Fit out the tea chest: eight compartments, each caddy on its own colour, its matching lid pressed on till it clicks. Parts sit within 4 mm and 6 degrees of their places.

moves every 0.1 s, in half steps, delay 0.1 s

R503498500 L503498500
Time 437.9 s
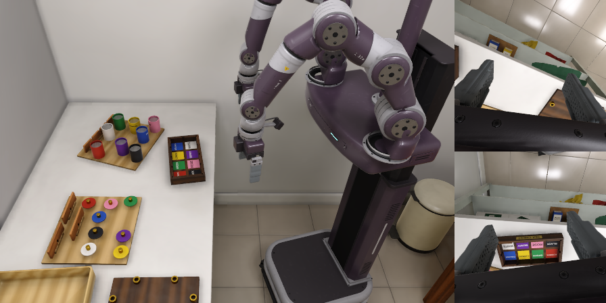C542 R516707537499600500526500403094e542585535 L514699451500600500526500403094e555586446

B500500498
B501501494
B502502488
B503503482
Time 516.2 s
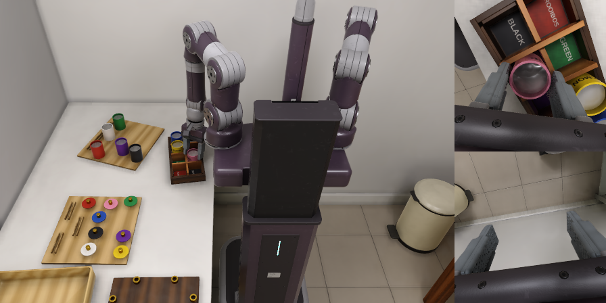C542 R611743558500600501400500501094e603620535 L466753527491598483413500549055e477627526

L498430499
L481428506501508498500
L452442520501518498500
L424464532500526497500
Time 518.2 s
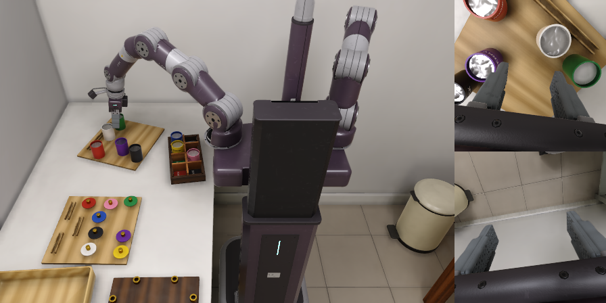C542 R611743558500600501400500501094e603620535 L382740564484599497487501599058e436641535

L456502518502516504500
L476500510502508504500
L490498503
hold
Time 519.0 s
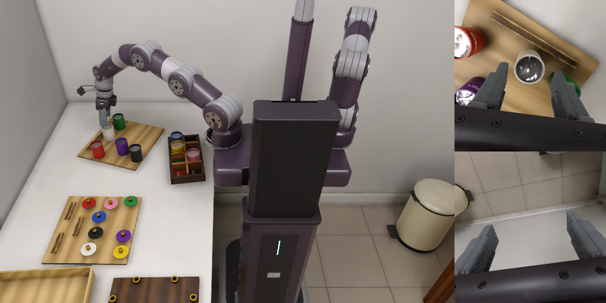C542 R611743558500600501400500501094e603620535 L371743569482598500499500600058e432651536

L503540500
L501544498
L501538498
L501526498
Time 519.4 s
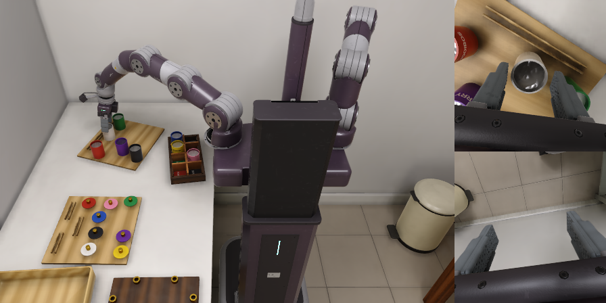C542 R611743558500600501400500501094e603620535 L371752569483598499499500600058e430658537

L503510500
L504502498
hold
L502496497500500500487
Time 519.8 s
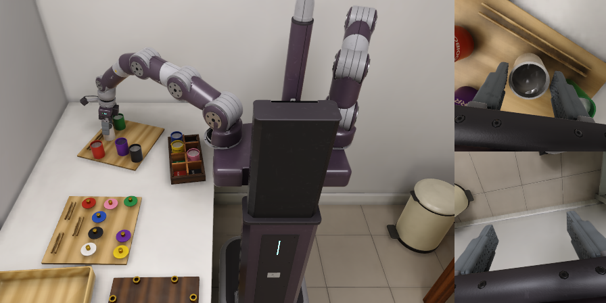C542 R611743558500600501400500501094e603620535 L371754569482598500499500600058e430659537

hold
L501498498
L501498498500500500495
L501494498500500500495
L503480500
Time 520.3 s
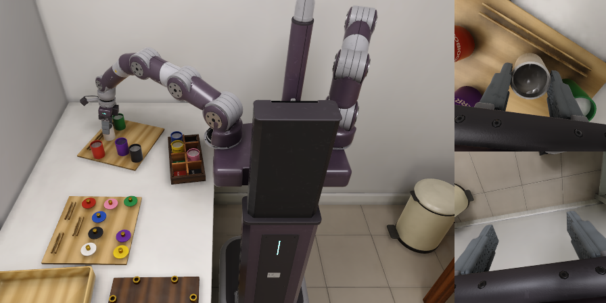C542 R611743558500600501400500501094e603620535 L371754569483598499499500600048e430659537

L510464497
L536454494500496500500
L566454490500494500500
L590460487500492500500
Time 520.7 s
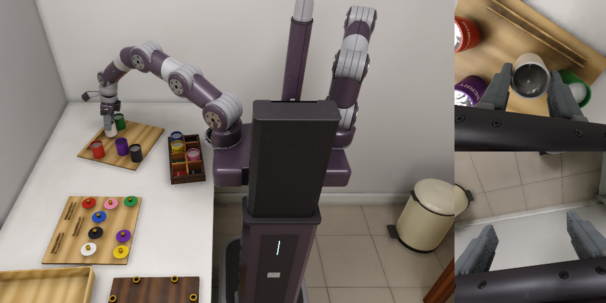C542 R611743558500600501400500501094e603620535 L378746568482598499496500600048e434647537

L602468484500492500500
L608472483500490497500
L612476483500490497500
L612478483500492497500
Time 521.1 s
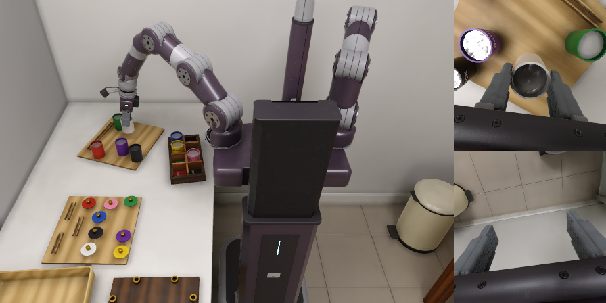C542 R611743558500600501400500501094e603620535 L400740565482598499490500599048e446632536

L610478482498492499500
L609478484498490499500
L610480482500490497500
L612484483500492497500
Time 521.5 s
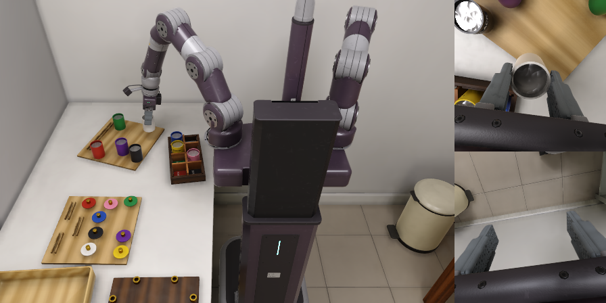C542 R611743558500600501400500501094e603620535 L423736562482598497483500599048e459622535

L612490483500492497500e559466500
L613494482498490499500e558472502
L609498484500490500500
L596502485501492498500
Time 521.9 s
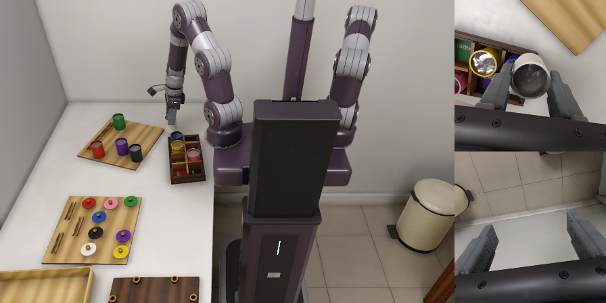C542 R611743558500600500400500501094e603620535 L447735558482598496477500597048e472616534

L581502486501494498500
L559502490500496497500
L539502493
L519502494
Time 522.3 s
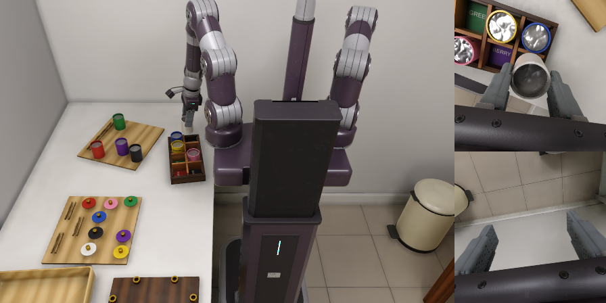C542 R611743558500600501400500501094e603620535 L459735557483598495474500596048e479615534

L505500496500498500500
hold
L500498500500500500500
hold
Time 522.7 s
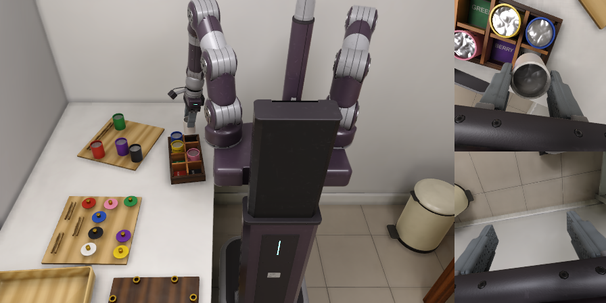C542 R611743558500600501400500501094e603620535 L461736556483598495473500596048e480615534

hold
L504516498
L504532498
L503538500
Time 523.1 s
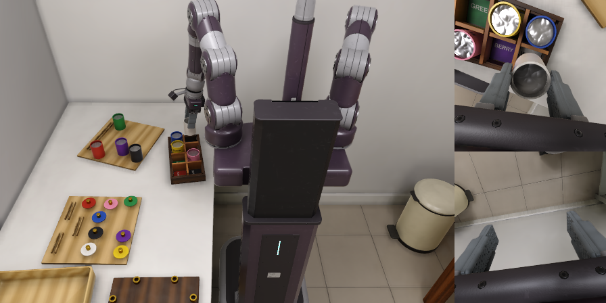C542 R611743558500600501400500501094e603620535 L461738556483598495473501596048e480616535

L501538498
L501532498
L501528498
L501532498
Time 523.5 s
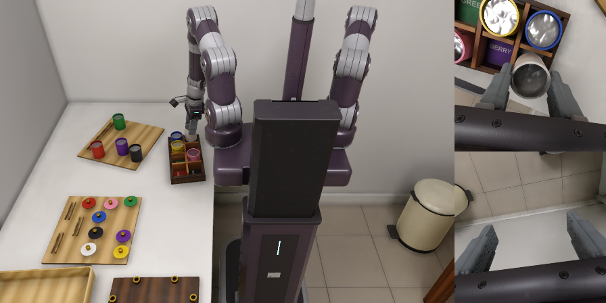C542 R611743558500600501400500501094e603620535 L461747556483598495473501596048e478624540

L500540497
L500536497
L501524498
L501510498
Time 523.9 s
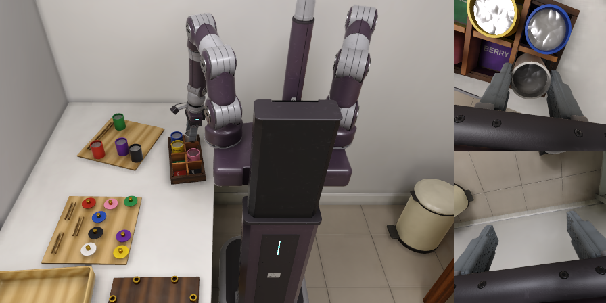C542 R611743558500600501400500501094e603620535 L461754556483598495473500596048e477631542

hold
hold
hold
L501504498501500498510
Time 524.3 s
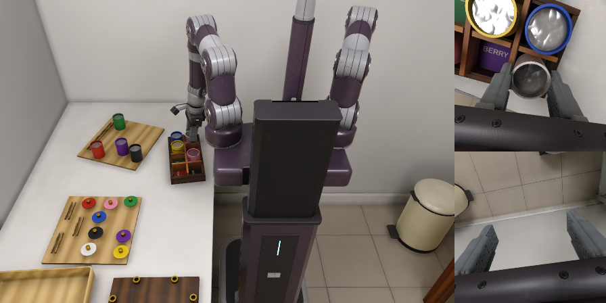C542 R611743558500600501400500501094e603620535 L461754556483598495473500596048e477631542

L501504498500500500507
L500504500500500500500
L500498497
L500486497
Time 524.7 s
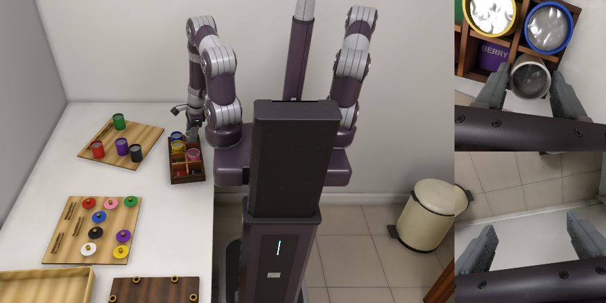C542 R611743558500600501400500501094e603620535 L461755556483598495473500596055e477632542

L500470497
L500446500
L498422499
L475422507499502502500
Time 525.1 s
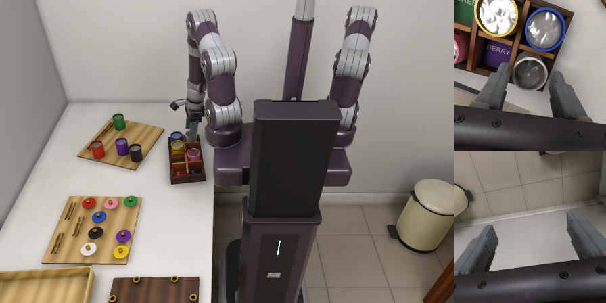C542 R611743558500600501400500501094e603620535 L461744557483598495473500596055e478622539

L436444521499502504500
L405470534498504506500
L392490539498506506500
L386500540498506506500
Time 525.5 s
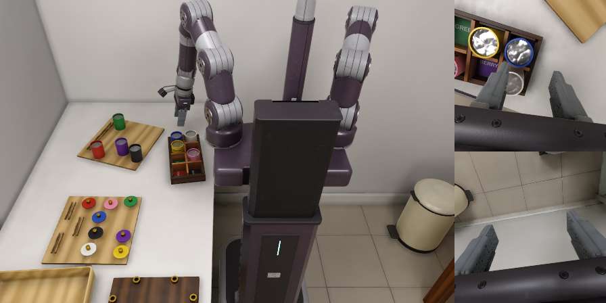C542 R611743558500600501400500501094e603620535 L444737563480598495476500597055e471618538

L386504540499504509500
L387504538499504509500
L387504538499506509500
L386504540500506510503
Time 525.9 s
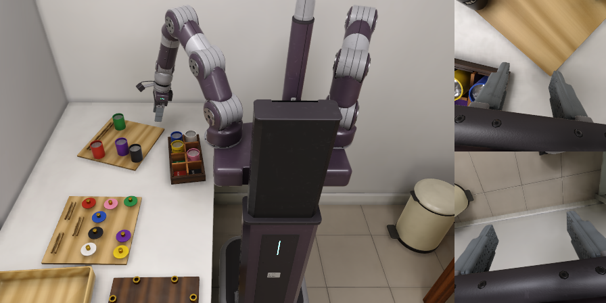C542 R611743558500600501400500501094e603620535 L423738571476597495479500598055e462624541

L389504539500506510500
L389506539499504509500
L387508538499504509500
L396508537500506510500
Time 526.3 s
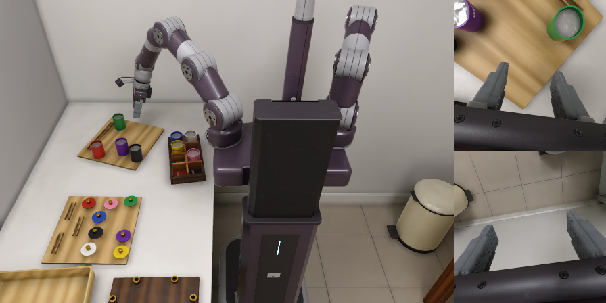C542 R611743558500600501400500501094e603620535 L397739580471595494483501598058e448638546

L407508532
L426506526500504507500
L450502516
L470500511501502506500
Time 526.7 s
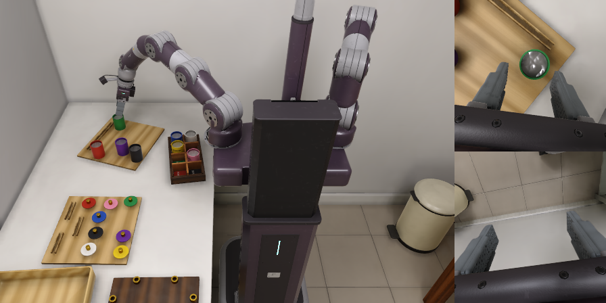C542 R611743558500600501400500501094e603620535 L381741586467594494485501599058e442650548

L488500504
hold
hold
hold
L501512498
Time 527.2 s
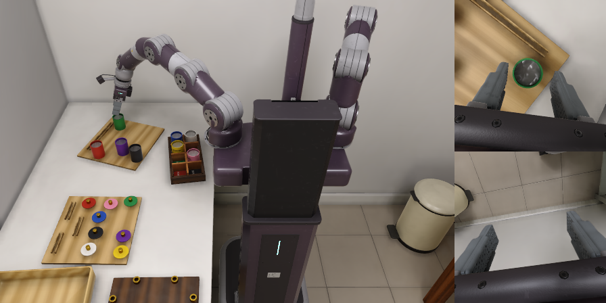C542 R611743558500600501400500501094e603620535 L379741587466594495486500599058e441651548

L502526497
L502540497
L502546497
L502540497
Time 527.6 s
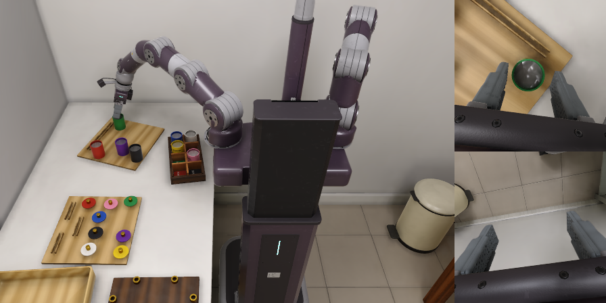C542 R611743558500600501400500501094e603620535 L379747587466594495486500599058e440655549

L501524498
L501510498
hold
hold
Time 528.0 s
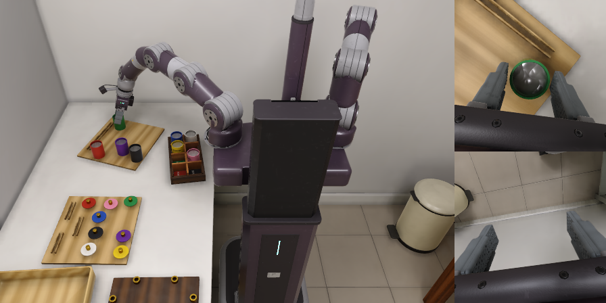C542 R611743558500600501400500501094e603620535 L379753587466594495486500599058e439659550

L502496497500500500486
hold
hold
hold
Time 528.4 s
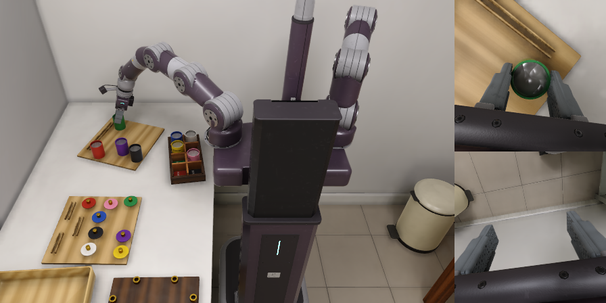C542 R611743558500600501400500501094e603620535 L379753586466594495486500599048e439659550

L503494500500500500494
L504480498500498500500
L507462493500496500500
L528452474501490498500
L554450455501482498500
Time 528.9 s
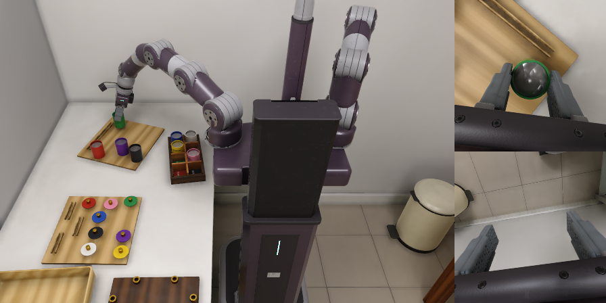C542 R611743559500600500400500501094e603620535 L381747584466594494482500598048e441652548

L574454437501476498500
L582460428500474497500
L587466425498474496500
L589470426498474496500
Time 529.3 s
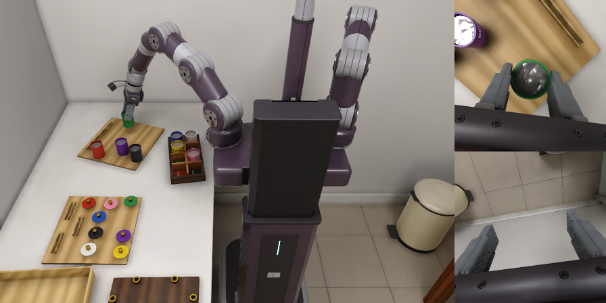C542 R611743558500600501400500501094e603620535 L395739572468594490467499594048e447638544

L589470426500472497500
L589470423500472497500
L589474423497472498500
L590476421497472498500
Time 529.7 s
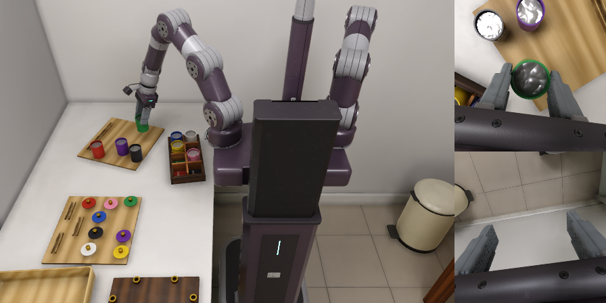C542 R611743558500600501400500501094e603620535 L416733554472595483447499585048e459622535

L587484425498474499500
L589492423498474499500
L590500421497472500500
L589506423497472500500
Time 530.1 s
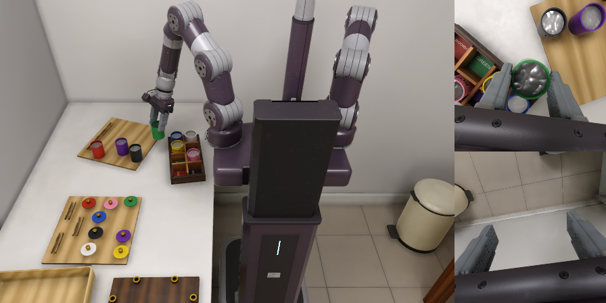C542 R611743558500600500400500501094e603620535 L435731538475594478431499573048e468615528

L580512432498476499500
L569514441498480499500
L548514456497486500500
L530510472497490500500
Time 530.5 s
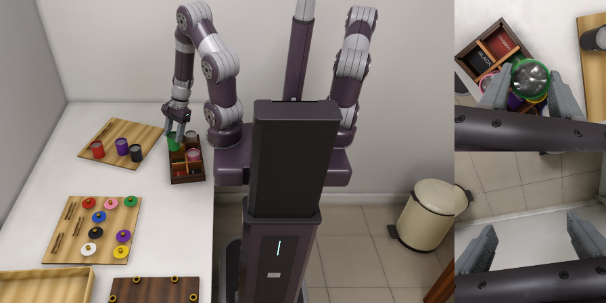C542 R611743558500600501400500501094e603620535 L449734526478594473421499562048e474614524

L515504486498494499500
L506500495
hold
hold
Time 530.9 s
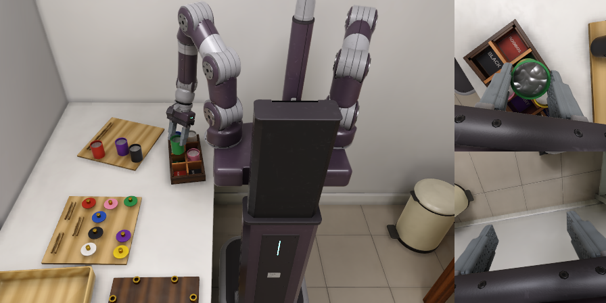C542 R611743558500600501400500501094e603620535 L451735524479594472420500560048e474615524

L500516500
L500532500
L500538500
L500538500
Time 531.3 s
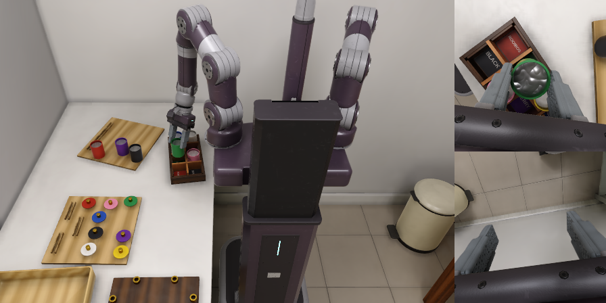C542 R611743558500600501400500501094e603620535 L451741525479594472420500560048e472619528

L500534497
L502530497
L501534498
L501540498
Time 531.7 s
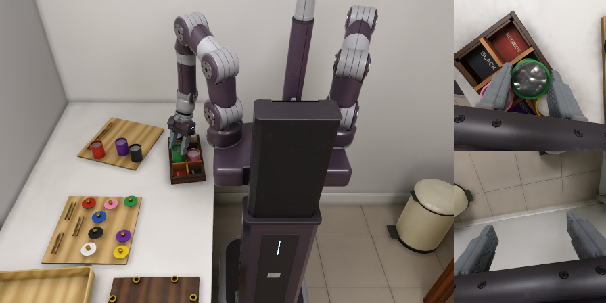C542 R611743558500600501400500501094e603620535 L451749525479594472420500560048e470627531

L501534498
L500524500
L500512500
hold
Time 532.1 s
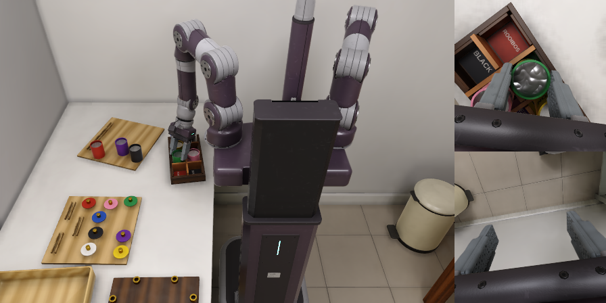C542 R611743558500600501400500501094e603620535 L451754525479594472420500560048e469632532

L501504498
hold
L501504498501500498510
L501504498501500498507
hold
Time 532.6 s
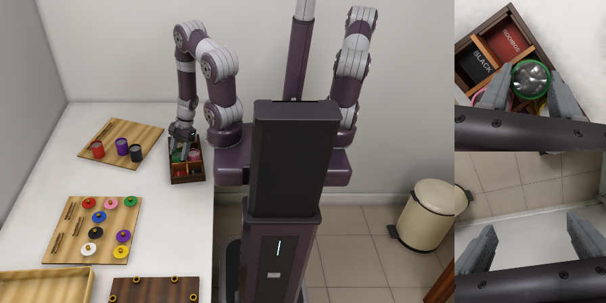C542 R611743558500600501400500501094e603620535 L451754524479594472420500560058e468632532

hold
L500496500
L500482500
L501464498
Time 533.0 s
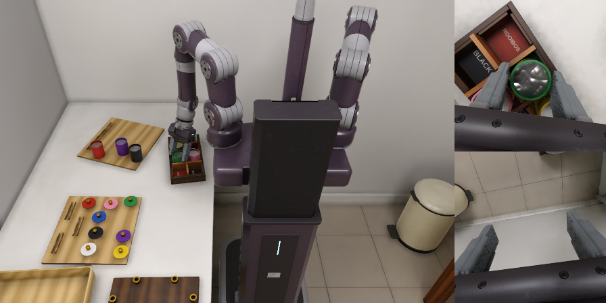C542 R611743558500600501400500501094e603620535 L451754525480594472420501560055e468632532

L500444497
L494430501
L470432508501500498500
L442448516504500498500
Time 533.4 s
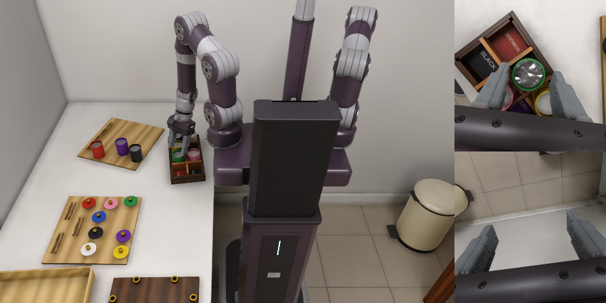C542 R611743558500600501400500501094e603620535 L450742525480594473420500560055e470619527

L418472523505500496500
L404492528506500495500
L399502532506500495500
L400506530505500496503
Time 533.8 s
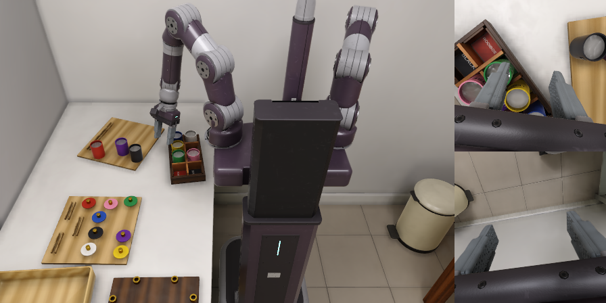C542 R611743558500600501400500501094e603620535 L432737531484596477420501560055e460618526

L400508530507500497500
L400510530507500497500
L400510530507500497500
L404510528507500497500
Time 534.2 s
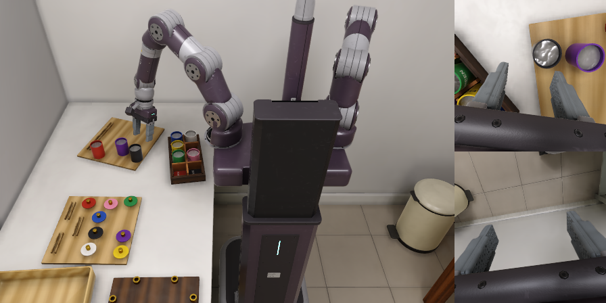C542 R611743558500600501400500501094e603620535 L414739537487597481420501560058e450623527

L416510526507500497500
L429508521506500499500
L451506514504500501500
L469504510
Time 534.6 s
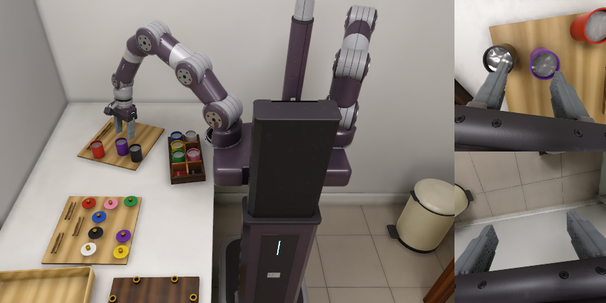C542 R611743558500600501400500501094e603620535 L394741543490598485420501560058e439633528

L485500504502500501500
hold
hold
hold
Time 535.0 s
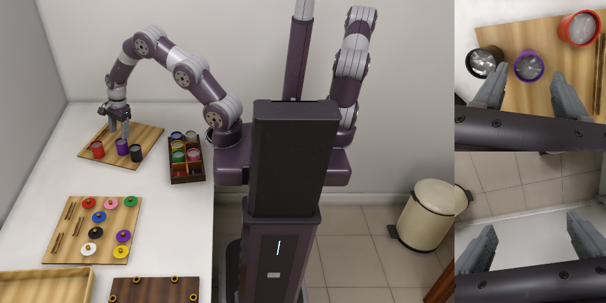C542 R611743558500600501400500501094e603620535 L391742544490598486420500560058e438635528

hold
L501512498
L501528498
L501542496
L501546496
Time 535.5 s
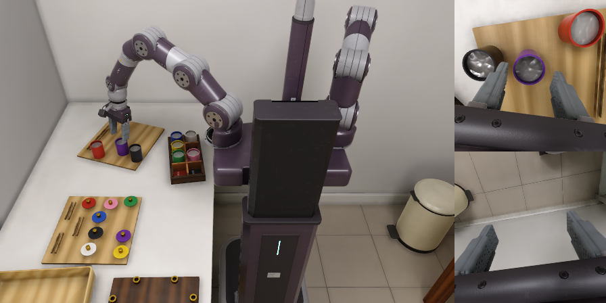C542 R611743558500600501400500501094e603620535 L391746544490598486420500560058e436638529

L502540497
L503524500
L503510500
hold
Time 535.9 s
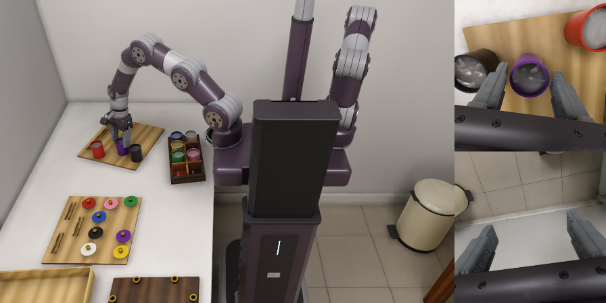C542 R611743558500600501400500501094e603620535 L391753544490598486420500560058e434643530

hold
L501498498500500500486
hold
hold
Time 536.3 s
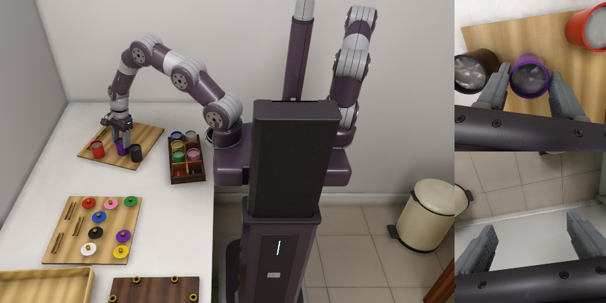C542 R611743558500600501400500501094e603620535 L391754544490598486420500560048e434643530

hold
L501494498
L501478498502500501494
L504458498
L510432497500500500500
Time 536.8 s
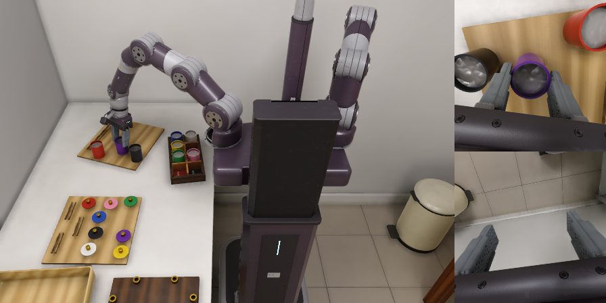C542 R611743558500600501400500501094e603620535 L391750544489598486420499560048e435639529

L521414498
L546408498
L574420496
L598446496
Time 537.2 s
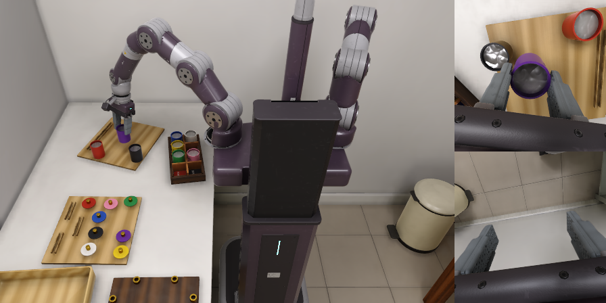C542 R611743558500600501400500501094e603620535 L397734544489598486420499560048e442629527

L611472495
L617488494
L618494495
L618500495
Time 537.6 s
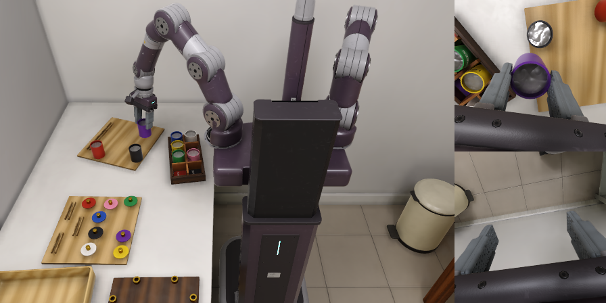C542 R611743558500600501400500501094e603620535 L424729543488598486420499560048e460615525

L618506495
L617512494e549486510
L615518493e546492515
L604522495e541498519
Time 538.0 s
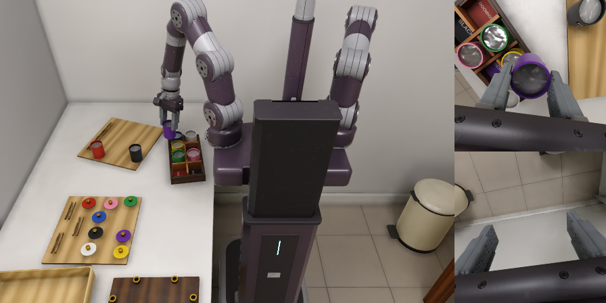C542 R611743558500600501400500501094e603620535 L445730542488598486420499560048e469612526

L589522495e537504521
L564518496
L542514496
L520508497
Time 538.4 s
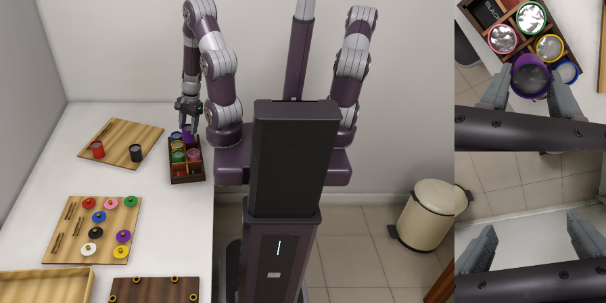C542 R611743558500600501400500501094e603620535 L461735542489598486420500560048e477612530

L507502497
hold
hold
L503516500
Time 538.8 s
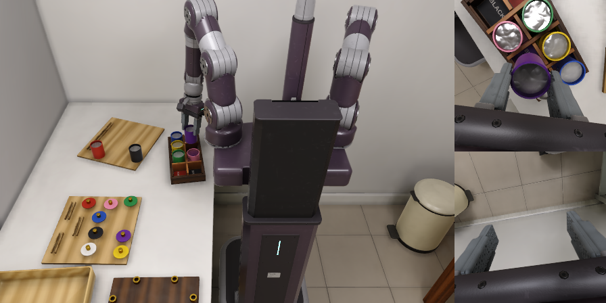C542 R611743558500600501400500501094e603620535 L463736541490598486420500560048e478613531

L504532501
L503538500
L501536498
L501532498
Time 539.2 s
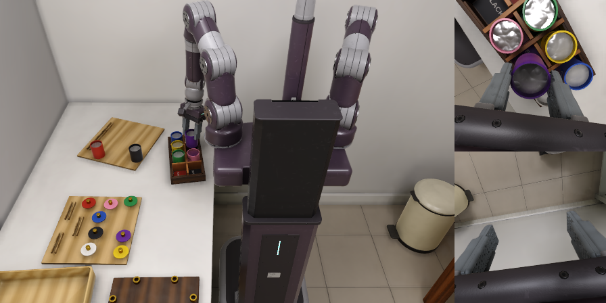C542 R611743558500600501400500501094e603620535 L464743542490598486420500560048e476619536

L501528498
L501534498
L501540498
L500534497
